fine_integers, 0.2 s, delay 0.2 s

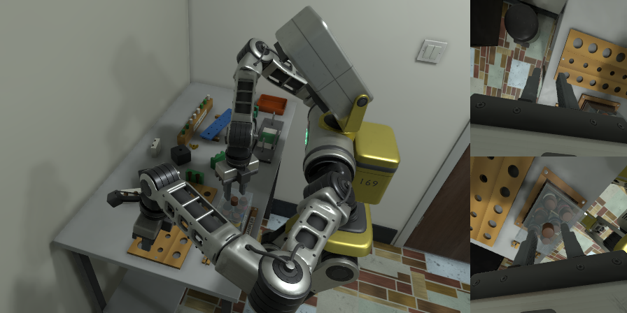R 282 124 134, 0 0 -100, -73 -69 0, 40. L 436 361 170, 21 -1 -98, 0 -100 1, 27. Base. Camera 179 792 833, 13 -76 -64, -97 -22 6
28225,12368,13368,-28844,12448,-23,3959,43633,36084,16991,31156,-44,3287,2735,0,0,0

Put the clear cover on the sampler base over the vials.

30800,4346,17663,-28856,12445,-11,3959,43630,36055,17003,31161,-44,3288,2735,-2,-2,-3
